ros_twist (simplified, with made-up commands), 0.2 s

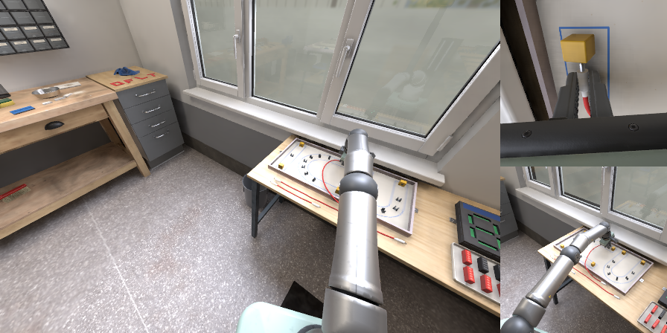R 846 -157 26, 37 -12 -92, -84 38 -39, 11. Base. Camera 14 170 658, 72 17 -67, 23 -97 0

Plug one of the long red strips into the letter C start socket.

twist: {linear: {x: 0.000, y: 0.000, z: 0.000}, angular: {x: 0.00, y: 0.00, z: 0.00}}
gripper: {position: 0.000}
cmd_vel: {linear: {x: 0.000, y: 0.000}, angular: {z: 0.00}}
